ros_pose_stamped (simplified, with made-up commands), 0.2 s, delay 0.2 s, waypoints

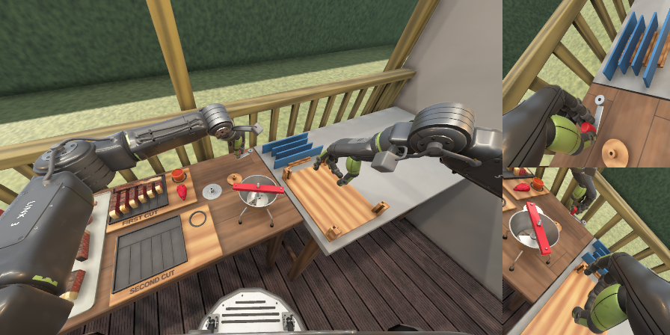R 399 -226 215, 0 0 -100, 82 57 0, 27, tips 15 22 124, 21 94 126, 6 33 110, -12 70 122, -28 72 109. L 584 34 139, 0 -2 -100, -97 24 0, 10, tips 14 -36 125, 22 -59 126, 4 -63 127, -12 -73 122, -28 -76 109. Base. Camera 103 -3 561, 69 -1 -72, -2 -100 0
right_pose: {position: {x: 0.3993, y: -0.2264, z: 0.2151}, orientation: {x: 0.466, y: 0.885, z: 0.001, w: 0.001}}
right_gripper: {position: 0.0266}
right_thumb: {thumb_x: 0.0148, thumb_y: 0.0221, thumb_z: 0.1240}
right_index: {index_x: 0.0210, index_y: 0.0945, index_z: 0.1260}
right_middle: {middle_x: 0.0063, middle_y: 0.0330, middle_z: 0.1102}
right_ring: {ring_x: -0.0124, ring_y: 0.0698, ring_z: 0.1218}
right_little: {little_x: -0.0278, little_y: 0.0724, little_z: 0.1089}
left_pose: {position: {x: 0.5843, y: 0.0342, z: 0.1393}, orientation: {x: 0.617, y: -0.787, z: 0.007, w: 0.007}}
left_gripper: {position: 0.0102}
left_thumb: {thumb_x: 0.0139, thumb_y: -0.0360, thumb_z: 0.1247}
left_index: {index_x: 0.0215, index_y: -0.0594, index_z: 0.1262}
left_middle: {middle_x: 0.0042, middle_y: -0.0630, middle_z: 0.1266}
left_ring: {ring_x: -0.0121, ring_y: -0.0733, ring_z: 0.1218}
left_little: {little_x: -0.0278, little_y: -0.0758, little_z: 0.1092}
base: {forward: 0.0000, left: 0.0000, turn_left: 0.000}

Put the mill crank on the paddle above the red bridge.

right_pose: {position: {x: 0.3990, y: -0.2264, z: 0.2154}, orientation: {x: 0.466, y: 0.885, z: 0.001, w: 0.001}}
right_gripper: {position: 0.0262}
right_thumb: {thumb_x: 0.0147, thumb_y: 0.0222, thumb_z: 0.1240}
right_index: {index_x: 0.0209, index_y: 0.0945, index_z: 0.1260}
right_middle: {middle_x: 0.0060, middle_y: 0.0343, middle_z: 0.1114}
right_ring: {ring_x: -0.0125, ring_y: 0.0703, ring_z: 0.1219}
right_little: {little_x: -0.0274, little_y: 0.0730, little_z: 0.1088}
left_pose: {position: {x: 0.5443, y: 0.0350, z: 0.1693}, orientation: {x: 0.493, y: -0.870, z: 0.005, w: 0.012}}
left_gripper: {position: 0.0000}
left_thumb: {thumb_x: 0.0142, thumb_y: -0.0453, thumb_z: 0.1218}
left_index: {index_x: 0.0209, index_y: -0.0533, index_z: 0.1243}
left_middle: {middle_x: 0.0045, middle_y: -0.0588, middle_z: 0.1254}
left_ring: {ring_x: -0.0121, ring_y: -0.0736, ring_z: 0.1218}
left_little: {little_x: -0.0277, little_y: -0.0756, little_z: 0.1092}
base: {forward: 0.0005, left: 0.0001, turn_left: -0.001}
